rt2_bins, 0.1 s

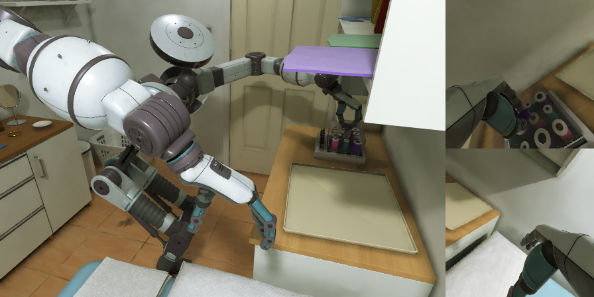R 472 -684 290, 0 0 -100, 100 0 0, 119, tips 21 -14 152, 30 130 154, 6 130 155. L 865 299 143, 6 3 -100, -99 11 -6, 12, tips 22 -42 152, 29 -74 154, 6 -75 154. Base. Camera 551 -1133 701, -18 87 -45, 98 20 0

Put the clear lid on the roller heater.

0 128 128 128 128 128 128 0 128 128 128 128 128 128 128 128 128 128 127 127 128 128 128 255 128 128 128 128 128 128 128 128 128 128 128 128
